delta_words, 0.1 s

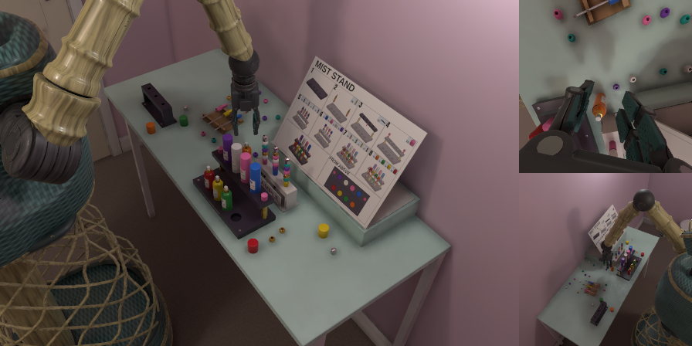R -44 991 1188, 0 100 0, 100 0 8, 47. Base. Camera 1901, 0 71 70, 100 0 0

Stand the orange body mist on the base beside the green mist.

R left 1 down 1 near 9 ccw 6 B500500500
